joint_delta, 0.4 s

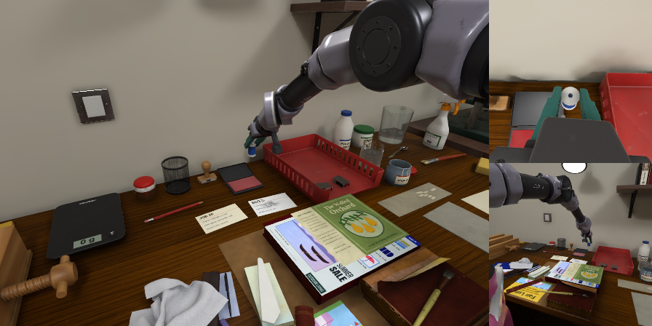R joints 48 79 -5 45 14 13 -16, 829 -821 870, 45 -53 -71, -76 -65 0, 27. Camera 586 -7 1258, 28 -83 -48, -95 -32 0

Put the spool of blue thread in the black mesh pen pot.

R460442518542485515482474
